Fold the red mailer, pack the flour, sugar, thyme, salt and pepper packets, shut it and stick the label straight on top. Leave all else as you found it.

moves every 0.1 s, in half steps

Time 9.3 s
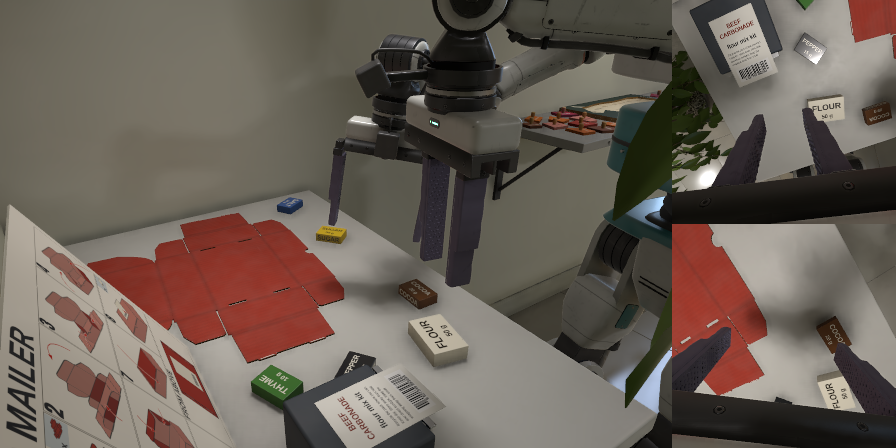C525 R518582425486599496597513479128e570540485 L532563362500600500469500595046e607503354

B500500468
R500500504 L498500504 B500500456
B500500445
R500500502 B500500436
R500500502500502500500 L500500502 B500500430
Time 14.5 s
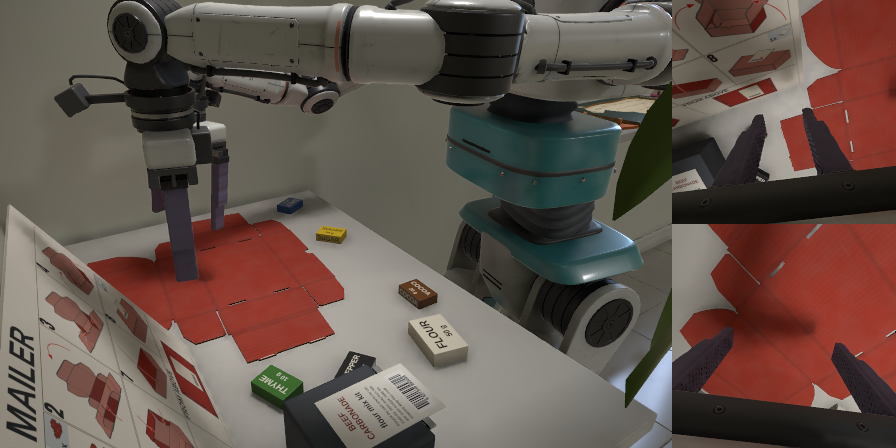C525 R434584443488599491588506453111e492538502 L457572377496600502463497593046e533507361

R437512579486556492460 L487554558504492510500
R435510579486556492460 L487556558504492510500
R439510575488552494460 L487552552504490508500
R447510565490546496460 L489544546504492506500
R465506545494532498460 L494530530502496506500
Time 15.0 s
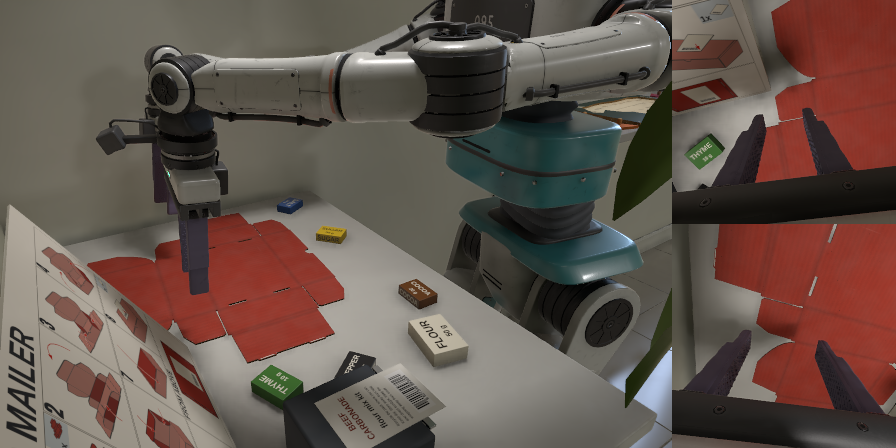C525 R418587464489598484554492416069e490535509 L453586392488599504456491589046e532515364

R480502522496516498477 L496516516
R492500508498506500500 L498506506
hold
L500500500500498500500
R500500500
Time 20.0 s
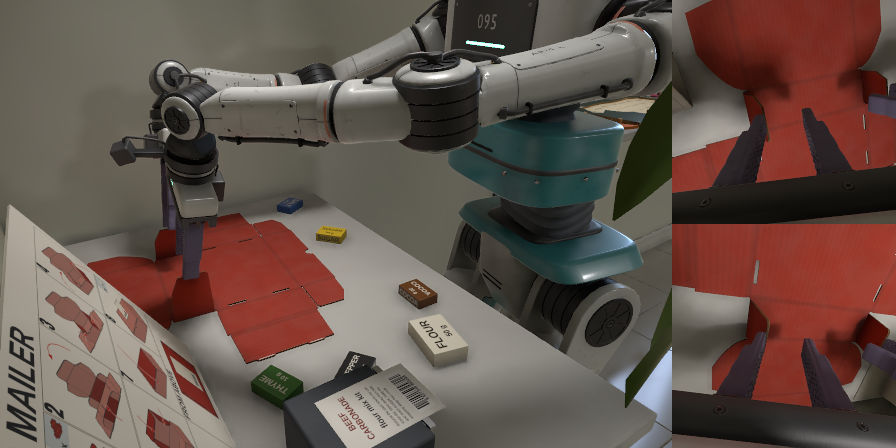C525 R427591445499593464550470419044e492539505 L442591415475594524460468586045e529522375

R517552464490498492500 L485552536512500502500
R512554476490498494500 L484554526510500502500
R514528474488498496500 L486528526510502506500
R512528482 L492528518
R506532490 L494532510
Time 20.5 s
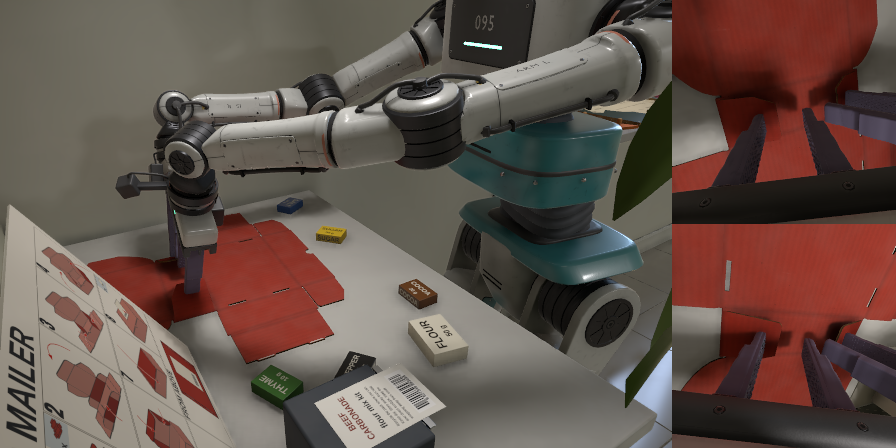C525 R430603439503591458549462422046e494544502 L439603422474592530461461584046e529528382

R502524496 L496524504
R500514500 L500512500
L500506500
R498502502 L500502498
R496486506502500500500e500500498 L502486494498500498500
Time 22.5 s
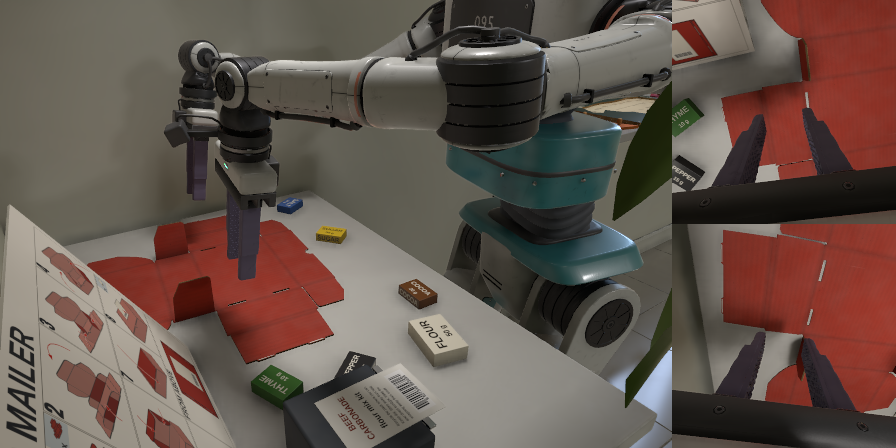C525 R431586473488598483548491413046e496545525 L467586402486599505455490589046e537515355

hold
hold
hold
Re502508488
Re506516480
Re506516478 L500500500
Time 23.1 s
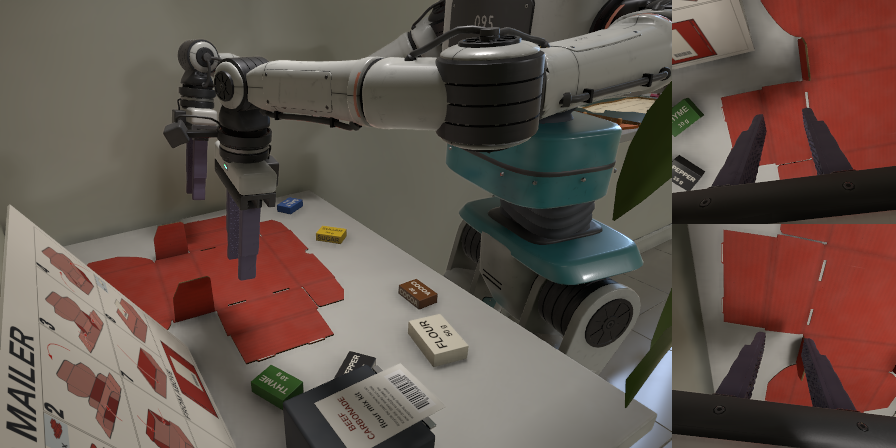C525 R430586473489598483548490413046e497547523 L467586402487599505455490589046e537515355

hold
hold
R538518521502500496500e515510542 L540518519502500496500
R577536543504500492500e527512584 L579536537504500492500
R593544553506500490500e536508597 L595544543504500492500
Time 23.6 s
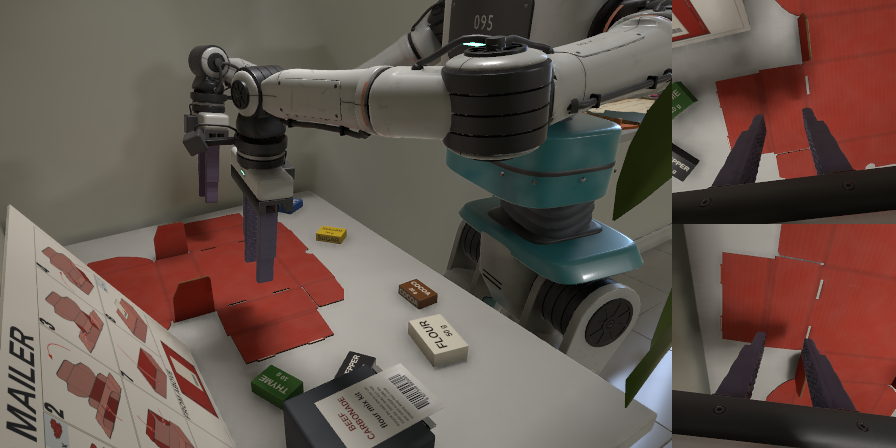C525 R438590477491598485547491412046e501549530 L476590406489599506455490588046e539517352

R591546549504500488500e541508583 L591544543504500492500
R585550545504500488500 L583550539504500492500
R575554539504500490500 L571550535504502494500
R554552529 L554550527502502496500
R536548517 L536548517
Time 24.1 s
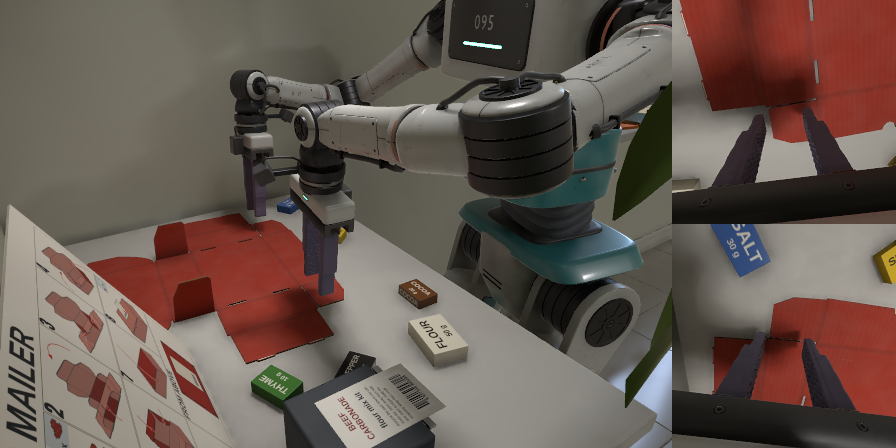C525 R458602488498599488546490412046e512553548 L495602416494599509455490589046e543525349

R520540508 L518538512
R510530504 L506530506500500498500
R504518502 L500518502
R502510500 L500510502
R502504494 L498502504
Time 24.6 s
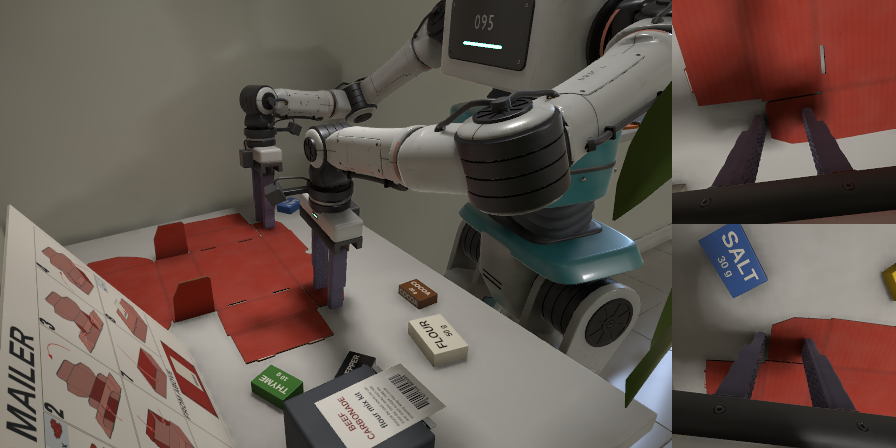C525 R462609490499599488546490412046e515555550 L499610418496600509454490588046e543528351

R504504490 L494502510
R508504486 L492502514
R508502484 L492500514
R506498488 L494496510
R506490488 L496488510
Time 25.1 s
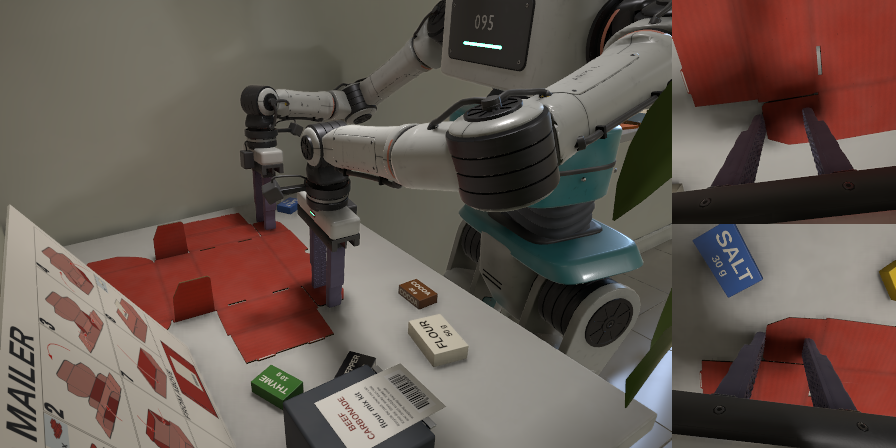C525 R462610489498599490546492412046e515555549 L498610419496600507454492589047e541528353

R508478486 L494476510
R508470484 L494468512
R510468480 L492464518
R510470478 L490466520
R510480480 L490476518
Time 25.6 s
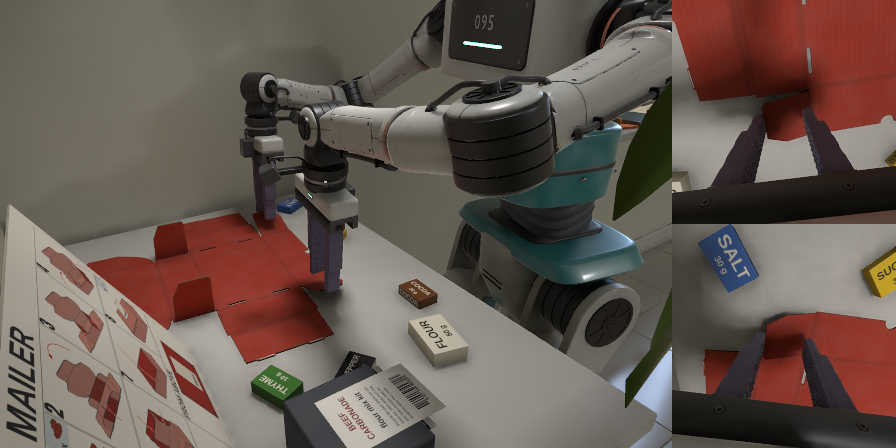C525 R463602487498599490546492412046e513553548 L497602420496600507454492589047e540525353

R506496488 L494492512
R500516500494500496500 L500512500506500504500
R494530508492500494500 L506528490508500504500
R496536508492498494500 L506534490510500504500
R498530504492498496500e514512504 L504532494508500504500
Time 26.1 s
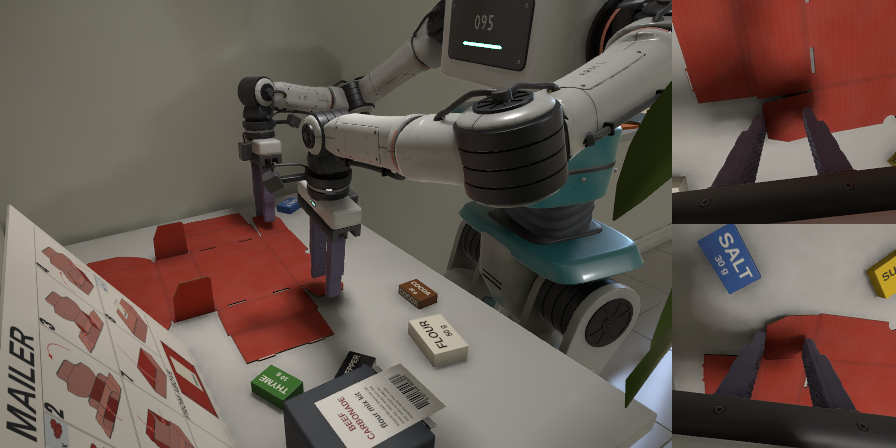C525 R462606488501599487546488412046e514554549 L498606419495599511454488588046e543527350

R502518496494500498500 L498518502506500504500
R504506490496500498500 L496504508
R506498488496500498500 L492496512504500502500
R508492484 L492490514
R512484480494498498500 L490480518506502504500
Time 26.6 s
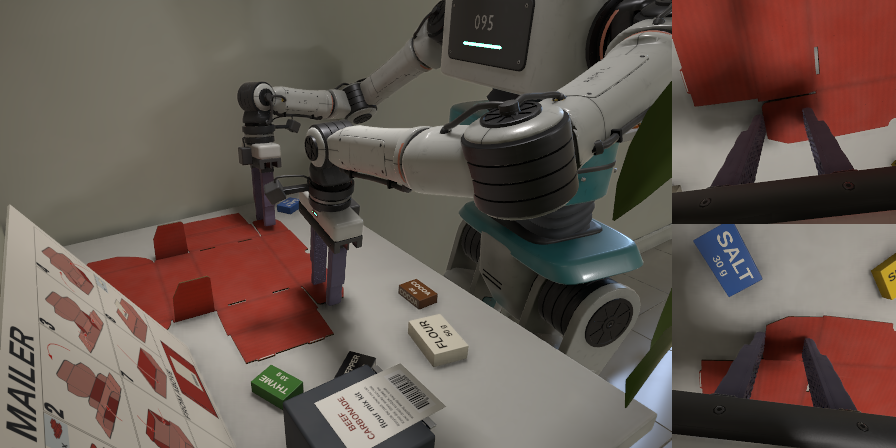C525 R462607488501599485546486412047e515555549 L498608419494599513454486588047e544528349

R514476474492498496500 L488470524508502504500
R517470466490498494500 L484464532510500506500
R521470456488498494500 L481464542512500508500
R525474448486496492500 L475466552514502508500
R527482444484496492500 L473474556516502508500
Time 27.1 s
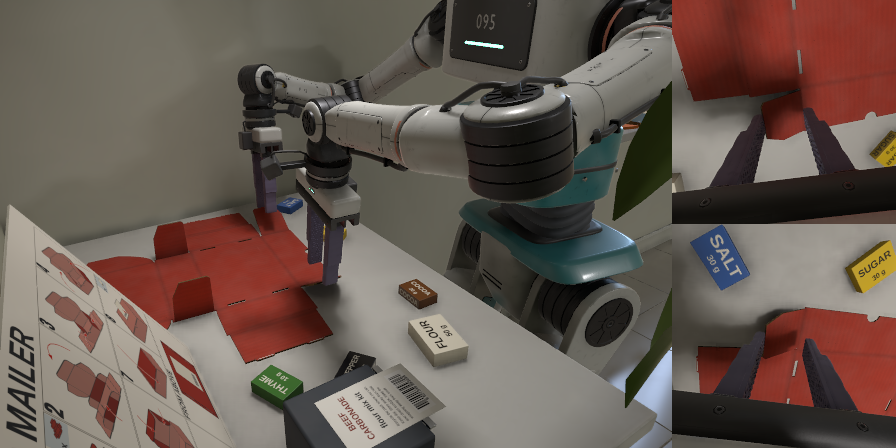C525 R464599485502599483546484412048e513553548 L497600422492599514454484587048e542524350

R523500454486498492500 L477492548
hold
hold
hold
R519516462486498492500e504508500 L483516534514500506500
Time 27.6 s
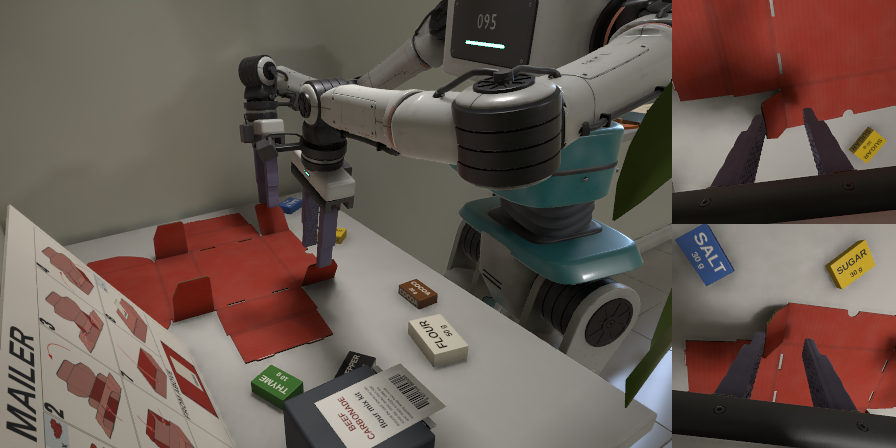C525 R466594481503598480546481413047e512553547 L494594426491598517455480587047e540523352

R529508444482498490500e500504498 L475508552518500508500
R531516438482498488500e504510494 L471516558518502508500
R527530446484498488500 L475530550514502506500
R523544454486498490500 L479544542512500506500
R517552462488500492500 L483552534510498504500
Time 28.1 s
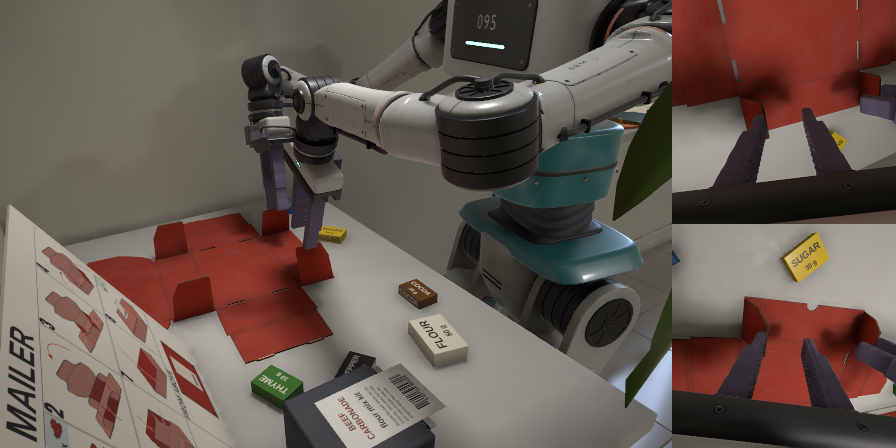C525 R473593468510595469546468417045e510554544 L487593440484594529457467584045e538526357

R514554472488500494500 L486556524510498504500
R514530474488498496500 L486530526512500508500
R512530484 L494530516
R506532488496500500500 L494530510
R502524494 L496524504
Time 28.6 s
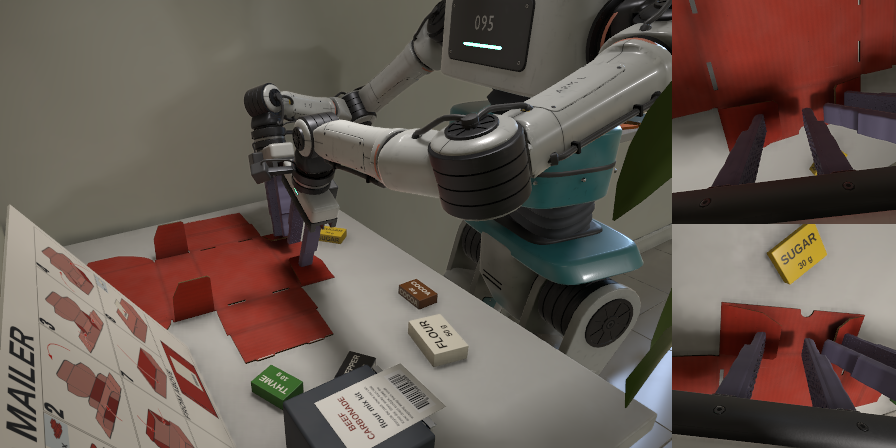C525 R476603462513592463545461419046e515559543 L485603445482592535458461582046e539534360

R500512500 L498512500
L500506500
R500504502502500500500 L500502498
R498486506504500500500 L502486494496500498500
R494466512508500502500 L506466486492500496500
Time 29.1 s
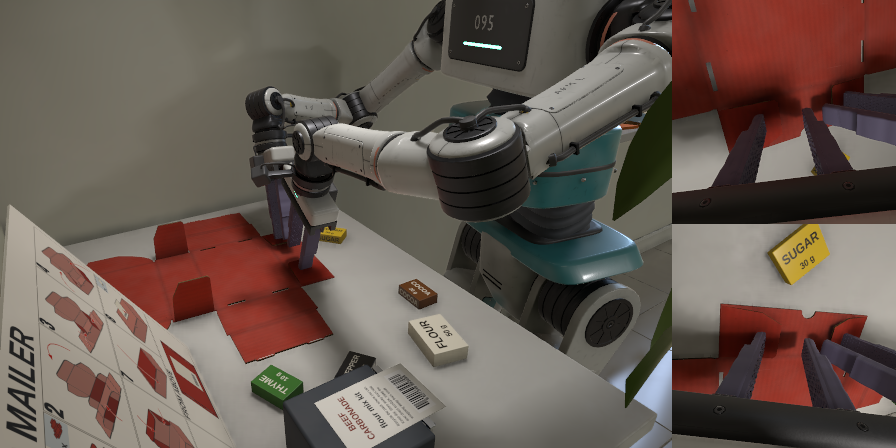C525 R476604463513592464545462419046e515559543 L485604445483593534457462582046e538533360

R484452526512502508500 L514452474488500494500
R477452542518502510500 L521452460482500490500
R473462552522502512500 L525462450478500488500
R471472548520498512487e478460516 L527472448478498486518
R464470519500490514500e486466520 L521470462484488486500
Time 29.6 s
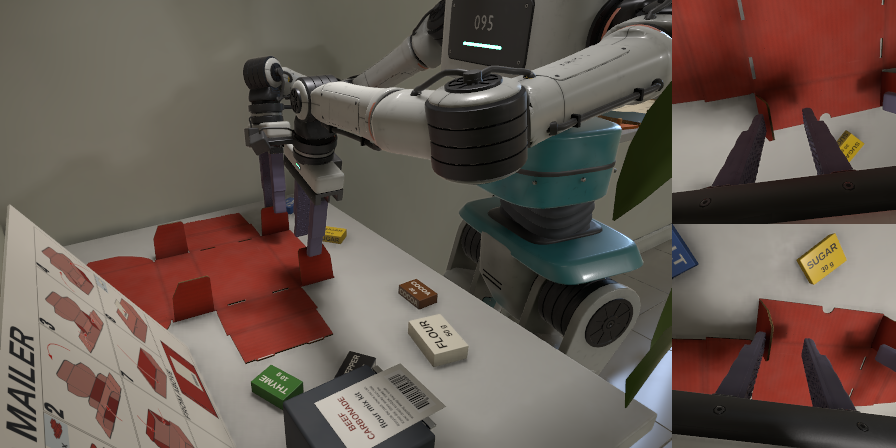C525 R470593473504598479547480414046e509551546 L491593434491598518454480587046e536523358

R460464485480478514500 L512462478490476488500
R465470463474466512500 L506470490496464490500
R473480454478456512500 L504484494502456492500
R479490450482452510500 L502494496504450492500
R481494450484450510467 L502498498506446492500
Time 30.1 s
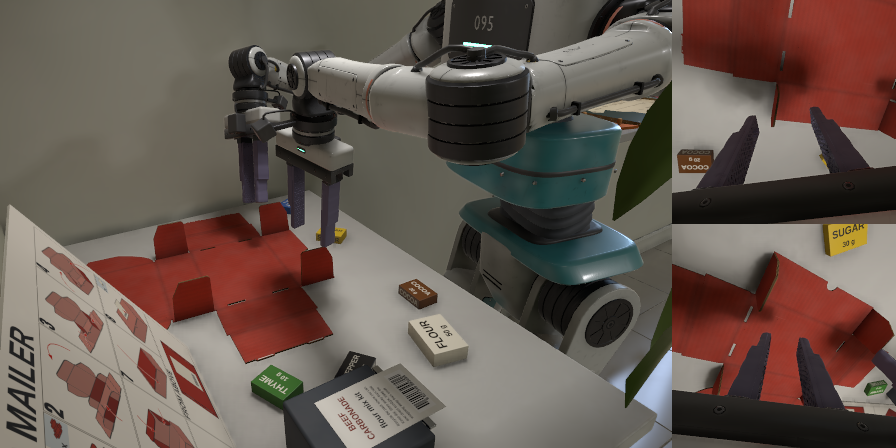C525 R462586464503593462574472439033e506548544 L493586430495599513426487566064e536519358

R483496452486448510500 L502502500506446492500
R485500454486448512500 L500502498506446494500
R487508456486448514500 L500500498506444494500
R491514460488448514500 L502500500506444494500
R495522464490448516500 L502500500506446494500
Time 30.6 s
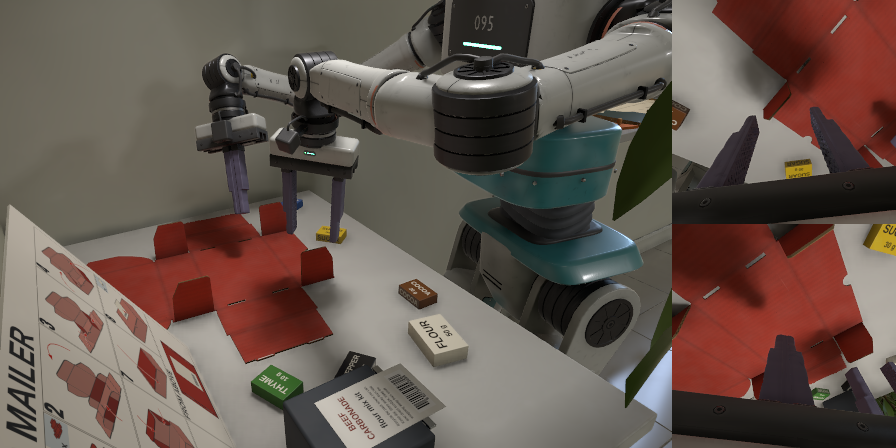C525 R458587452514588455596477485000e500548533 L493587430494599515402491519064e537521356

R498526468490450518500 L500500498506446492500
R500530470490450520500 L500500498506444492500
R500532472492450520500 L500500498506446494500
R500530472492452518500 L502500498506450494500
R500526476494458514500 L502500498506456494500
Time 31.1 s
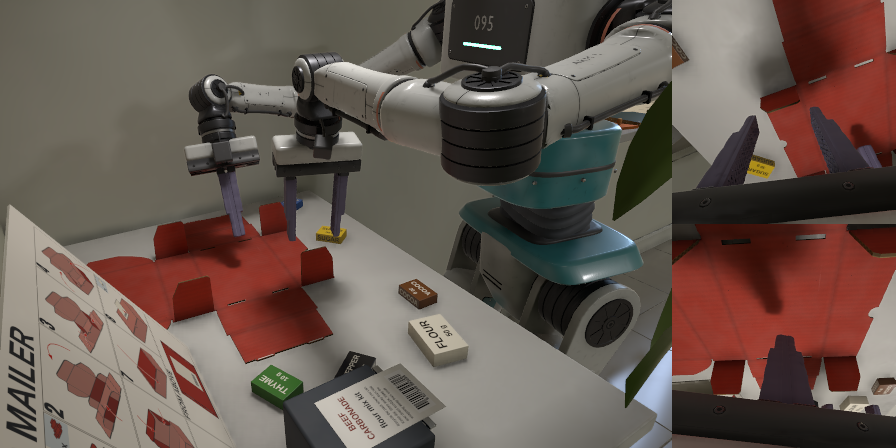C525 R458595444521588456594494533000e498548524 L493586429492598517405498469064e539523354

R500518484496472510500 L500500498504470496500
R500510492498486506500 L500500500502484498500
R500504498498494504500 L500500500500492500500
hold
hold
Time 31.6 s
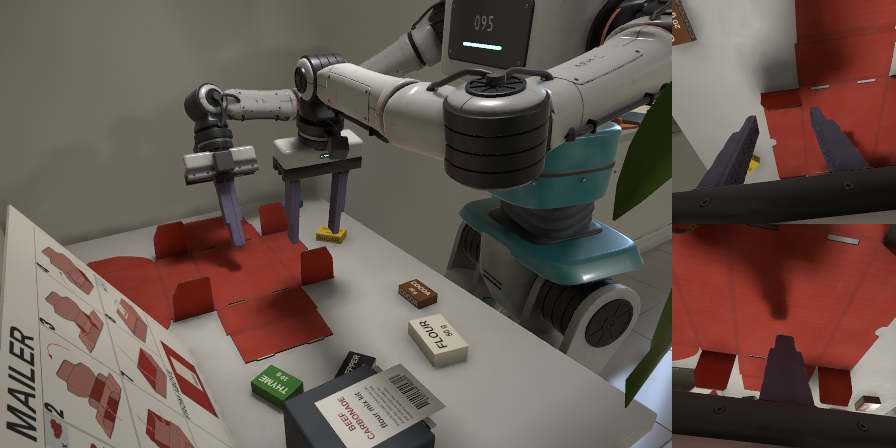C525 R458598442522588457589500546000e497548521 L493586429491598518411500454064e539523353

hold
R500520498 L500508502
R502540498 L500516502
R502544496 L500520502
R502536496 L498520502
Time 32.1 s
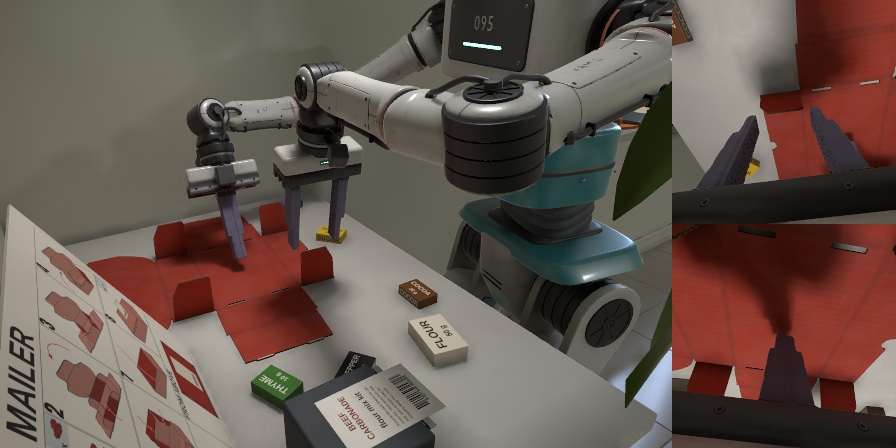C525 R458605441522588457589500546000e498550521 L493590429491598518411500454064e539525354

R502530498 L498520502
R502522500 L498518500
R500516500e506510492 L500516500
R500516500 L500516502
L498512500
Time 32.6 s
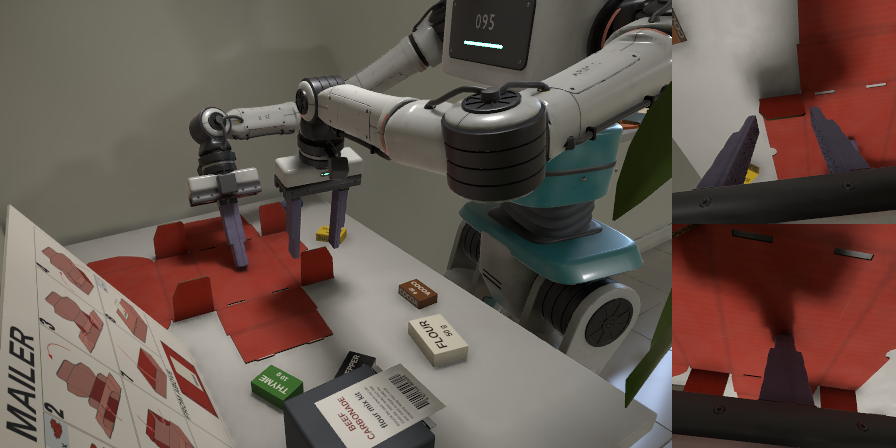C525 R458608441522588457589501546000e500552519 L493594430491598518411500454064e539527355

R500518500 L496508500
L490506496
L486504492
L480496488
L474486486
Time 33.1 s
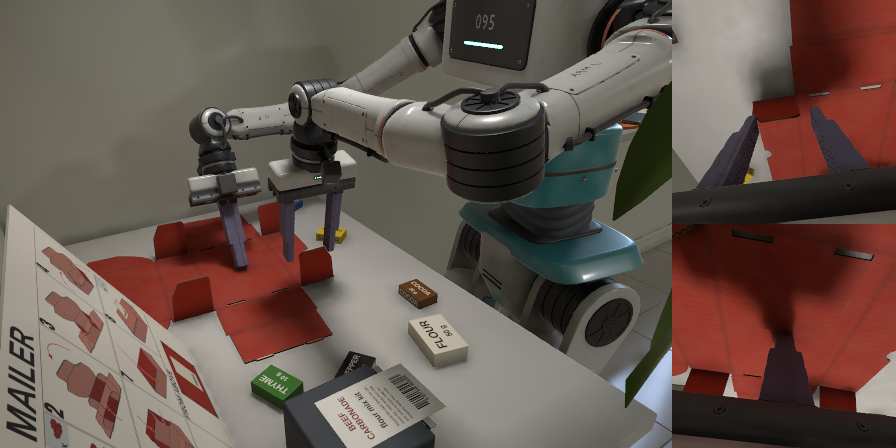C525 R458608441522587457589501546000e500552519 L491595429491598518411500454064e539527355

L468484484
L466486483
L460490479
L454494475
L452502473
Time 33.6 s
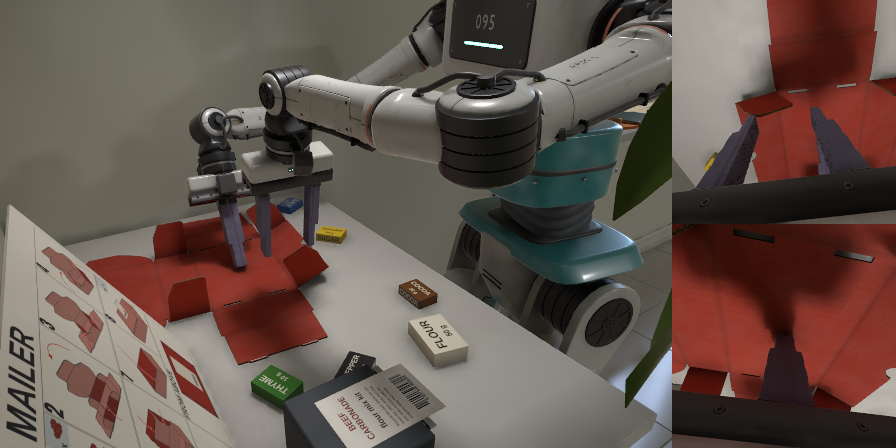C525 R458608441521588456589501546000e500552519 L481589424492598519411502454064e538524356

L454510475
L456520475
L460528477
L464536479
L468542482
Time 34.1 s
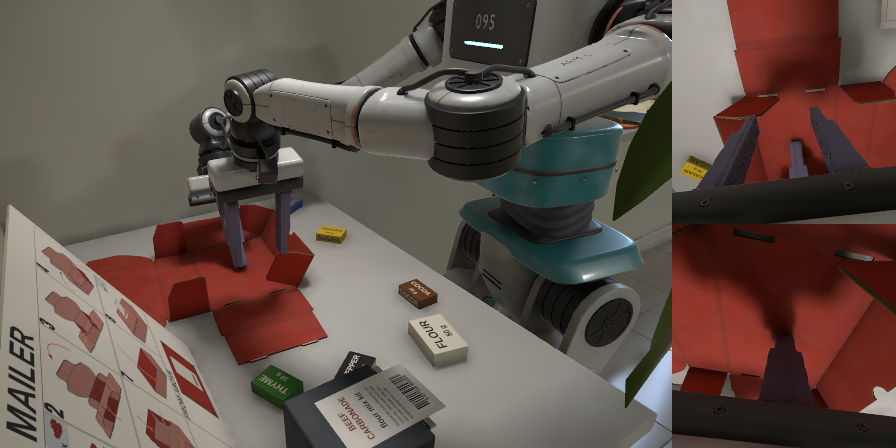C525 R458608441521588456589502546000e500552519 L470591418491598519411501454063e536524360

L476544486
L482546488
L488548490
L494546496
L500540502
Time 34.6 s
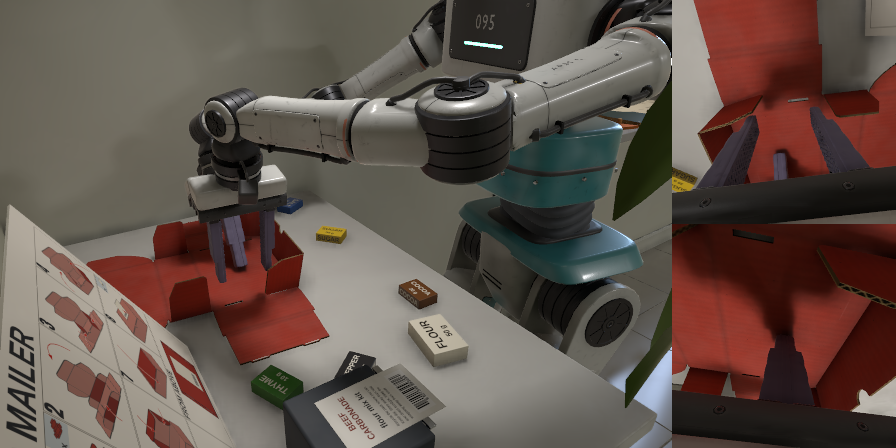C525 R458608441521588457589501546000e500552519 L465596415491598518411501454064e534526363

L504524504
L510482506
L526462514
L540458521
R502516502502500498540 L548466525
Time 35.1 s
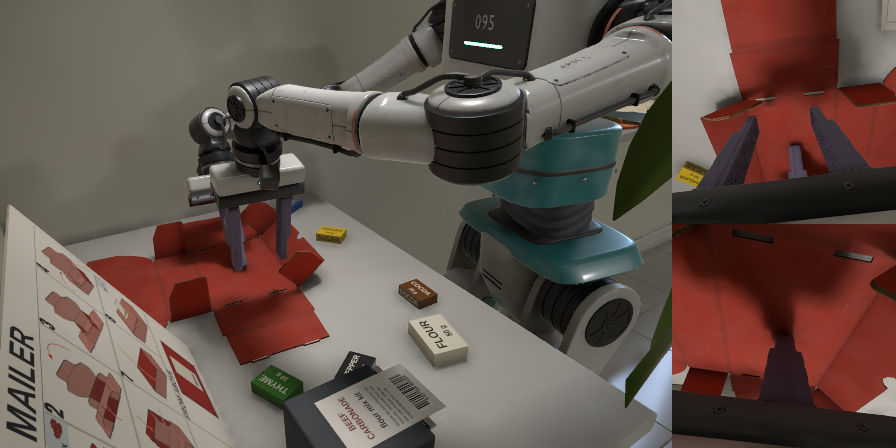C525 R458608441522587457589501546000e500552519 L473591419490598517411499454064e536525359

R498504502504500500540 L548478525
R490490506504500502540 L542486523500502500460
R474482510506500506540 L520478520500514504460
R456478517510500510540 L496470514500526508460
R442484521512500514540 L480474512500538514460
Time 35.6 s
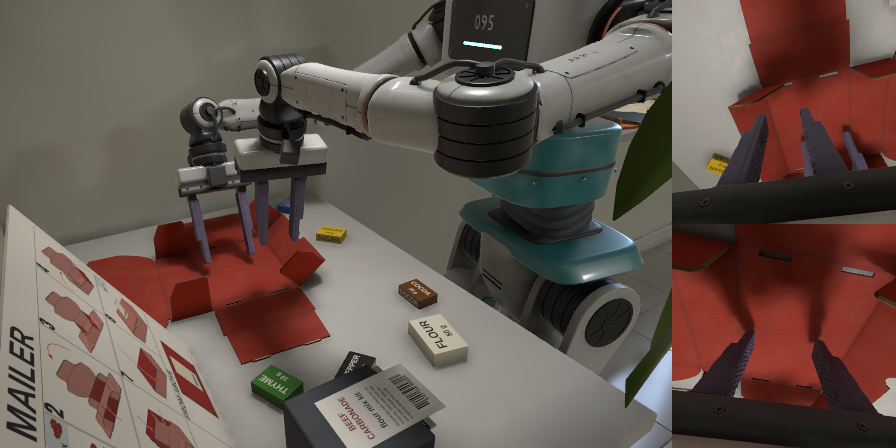C525 R451605444517591462589502546082e497548518 L478585424488597519406495466029e537522356

R432490525514502516540 L472486514500546518480
R428492527514502516537 L470494514498548518500
R428492527514500516500 L468498514498550520476
R434492523514500516500 L468498514498552520500
R442494521512502514500 L468498514498552520500
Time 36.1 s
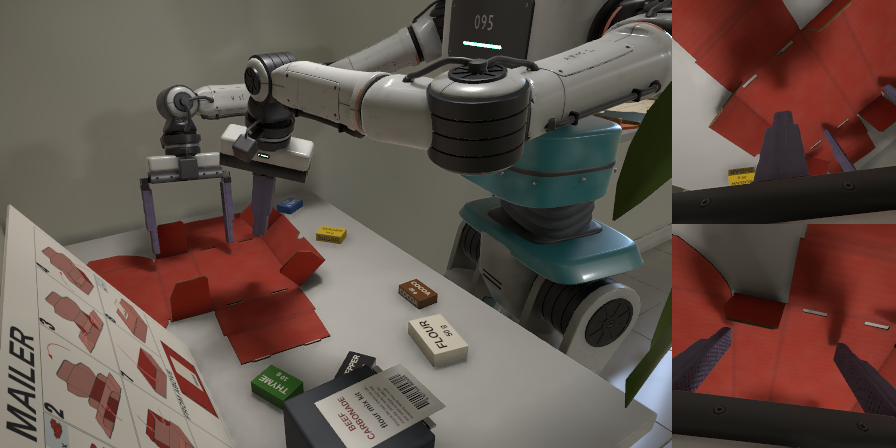C525 R432603450504597474588509546127e492539511 L470583428481595525404477513000e536521358

R460496515508502510500 L470502518500552522500
R478498508504500506500 L470510520500552522500
R492500502502500504500 L472520526498552520500
L472530532498550520500
R500500502 L473540536498550522500
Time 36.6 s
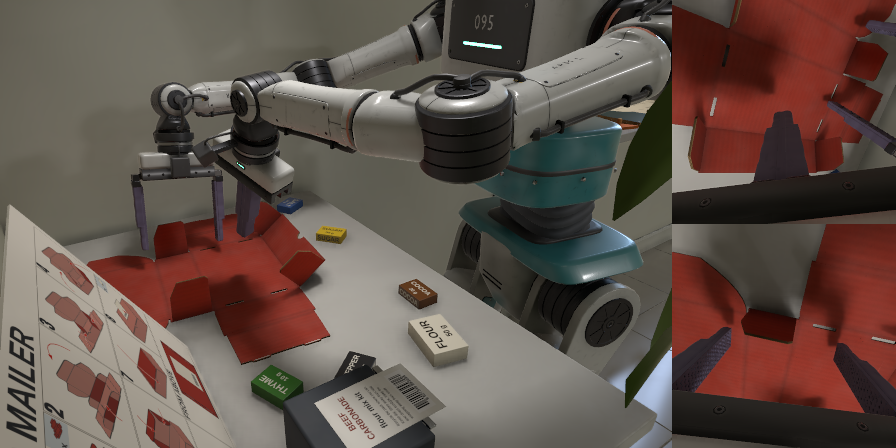C525 R428602452500597477588511546127e491536509 L463587435477591534423462552000e535525362

L475544536498552522500
R500500500 L477540534498548520500
L480536530500540518500
L486526520500528512500
L492514510498516508500
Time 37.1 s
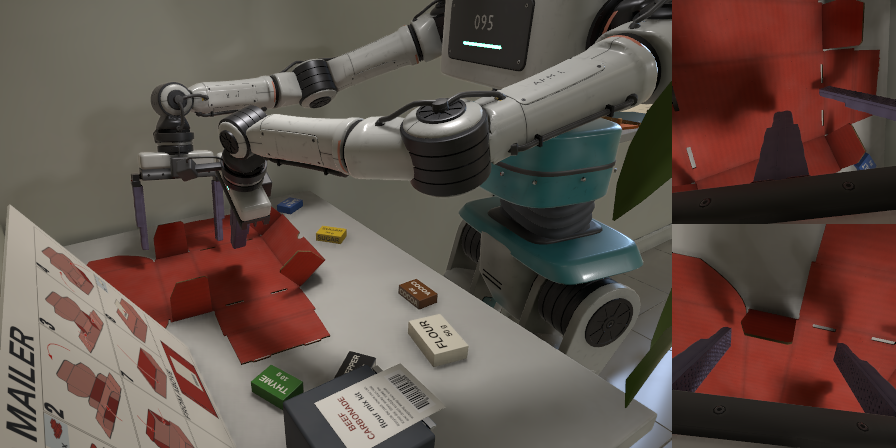C525 R428602452500597477588511546127e491536509 L457597443478588542458452577000e533532371

hold
L500502502500502500500
hold
hold
R498500506 L498520504
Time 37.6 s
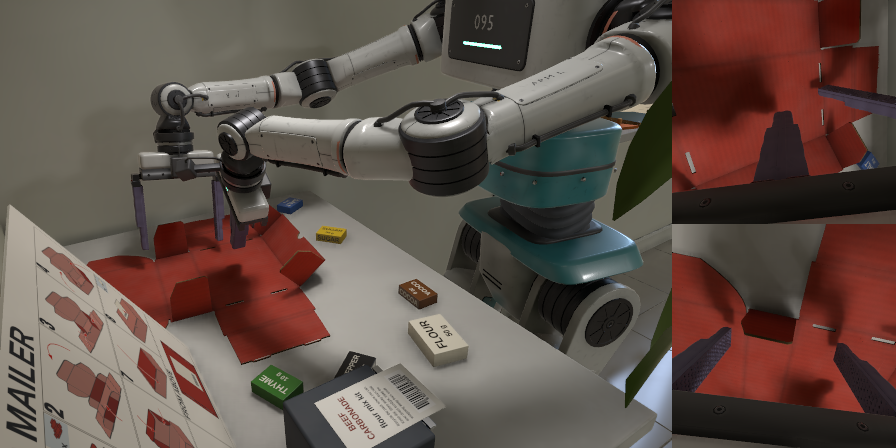C525 R428602452500597477588511546127e491536509 L457598444478588543459452578000e533532372

R496500510 L494538508500502500500
R494502514500502500500 L494544510
R496500514 L496536508500502502500
R496500514500502500500 L498530504
R496500512 L498522502
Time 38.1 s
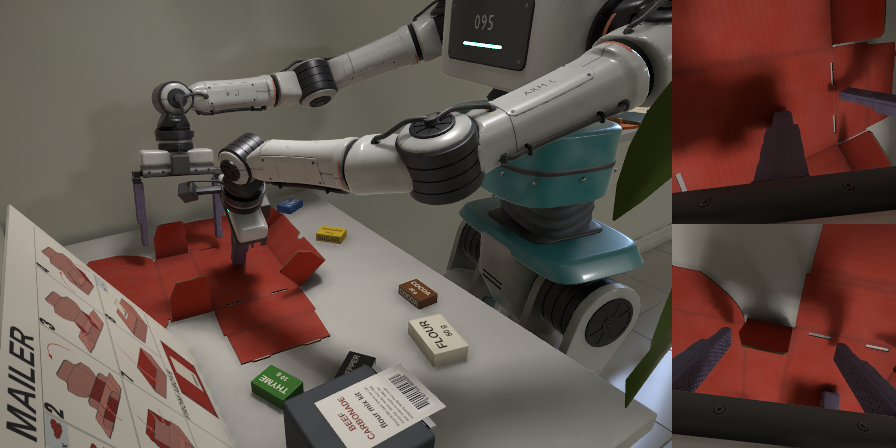C525 R427602456499597477589511545127e491536511 L456608445478588543461452578000e533536376

R496502512 L498516500
R498500510500502500500 L500512500
R498502508 L500514500
R498502506
R506504506500500498500 L500514500
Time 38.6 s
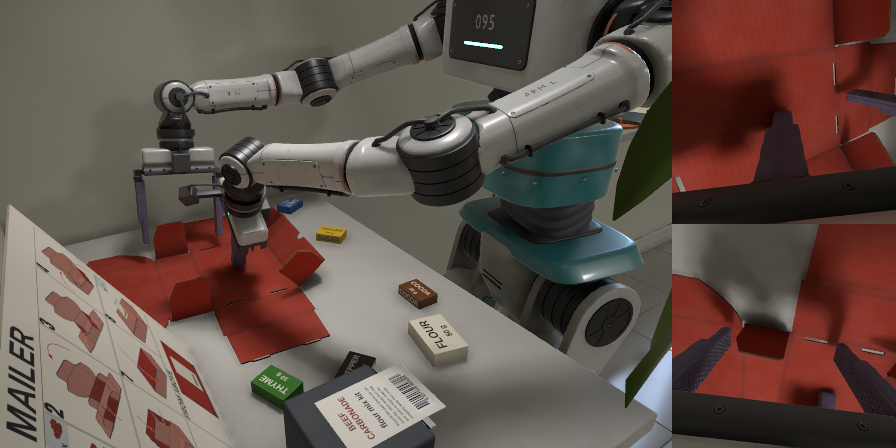C525 R427602458499597477589511544127e491537513 L455609446478587543461451578000e533537377

R514504508502500498500
R514498508502500498500
R512490508
R518482510502498494500
R524476514504498492500
